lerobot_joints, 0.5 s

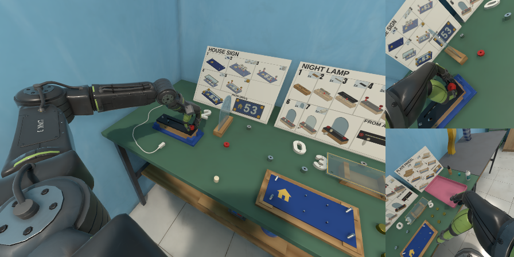R joints 78 115 -37 138 -83 75 -65, 322 -364 1107, 55 52 -65, 47 -84 -27, 96, tips 15 -12 123, 21 106 124, 4 106 125, -13 107 122, -28 104 102. L joints 89 78 -98 102 75 -47 21, 500 391 849, 0 1 -100, -99 16 0, 16, tips 17 -30 124, 24 -60 126, 7 -62 125, -10 -41 59, -21 -40 53. Torso joints 331. Base. Head 39 41. Camera 85 52 1308, 59 47 -66, 63 -78 0
{"right_j1.pos": 77.9, "right_j2.pos": 114.6, "right_j3.pos": -37.0, "right_j4.pos": 138.3, "right_j5.pos": -82.6, "right_j6.pos": 75.5, "right_j7.pos": -65.0, "right_grip.pos": 100, "right_thumb_x.pos": 14.9, "right_thumb_y.pos": -12.0, "right_thumb_z.pos": 123.1, "right_index_x.pos": 21.1, "right_index_y.pos": 105.6, "right_index_z.pos": 124.2, "right_middle_x.pos": 3.9, "right_middle_y.pos": 106.3, "right_middle_z.pos": 125.3, "right_ring_x.pos": -12.6, "right_ring_y.pos": 106.7, "right_ring_z.pos": 121.6, "right_little_x.pos": -28.2, "right_little_y.pos": 104.4, "right_little_z.pos": 102.2, "left_j1.pos": 89.5, "left_j2.pos": 77.5, "left_j3.pos": -97.6, "left_j4.pos": 102.2, "left_j5.pos": 74.8, "left_j6.pos": -47.1, "left_j7.pos": 21.4, "left_grip.pos": 16, "left_thumb_x.pos": 16.9, "left_thumb_y.pos": -30.2, "left_thumb_z.pos": 124.3, "left_index_x.pos": 23.9, "left_index_y.pos": -59.9, "left_index_z.pos": 125.5, "left_middle_x.pos": 6.6, "left_middle_y.pos": -62.1, "left_middle_z.pos": 125.4, "left_ring_x.pos": -10.0, "left_ring_y.pos": -41.0, "left_ring_z.pos": 58.9, "left_little_x.pos": -21.2, "left_little_y.pos": -39.8, "left_little_z.pos": 53.2, "t1.pos": 331.3, "forward.pos": 0.0, "left.pos": 0.0, "turn_left.pos": 0.0, "pan.pos": 38.8, "tilt.pos": 41.3}

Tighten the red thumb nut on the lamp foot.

{"right_j1.pos": 77.0, "right_j2.pos": 114.6, "right_j3.pos": -35.9, "right_j4.pos": 138.0, "right_j5.pos": -82.3, "right_j6.pos": 75.5, "right_j7.pos": -65.0, "right_grip.pos": 100, "right_thumb_x.pos": 14.9, "right_thumb_y.pos": -12.0, "right_thumb_z.pos": 123.1, "right_index_x.pos": 21.1, "right_index_y.pos": 105.6, "right_index_z.pos": 124.3, "right_middle_x.pos": 3.9, "right_middle_y.pos": 106.3, "right_middle_z.pos": 125.3, "right_ring_x.pos": -12.6, "right_ring_y.pos": 106.7, "right_ring_z.pos": 121.6, "right_little_x.pos": -28.2, "right_little_y.pos": 104.3, "right_little_z.pos": 102.2, "left_j1.pos": 85.0, "left_j2.pos": 71.9, "left_j3.pos": -90.9, "left_j4.pos": 81.8, "left_j5.pos": 117.2, "left_j6.pos": -57.7, "left_j7.pos": -51.7, "left_grip.pos": 1, "left_thumb_x.pos": 14.3, "left_thumb_y.pos": -43.1, "left_thumb_z.pos": 120.3, "left_index_x.pos": 22.7, "left_index_y.pos": -53.1, "left_index_z.pos": 123.4, "left_middle_x.pos": 6.0, "left_middle_y.pos": -56.5, "left_middle_z.pos": 123.1, "left_ring_x.pos": -10.0, "left_ring_y.pos": -41.8, "left_ring_z.pos": 56.4, "left_little_x.pos": -21.3, "left_little_y.pos": -41.2, "left_little_z.pos": 51.0, "t1.pos": 329.3, "forward.pos": -0.1, "left.pos": 0.2, "turn_left.pos": 0.0, "pan.pos": 38.8, "tilt.pos": 41.3}
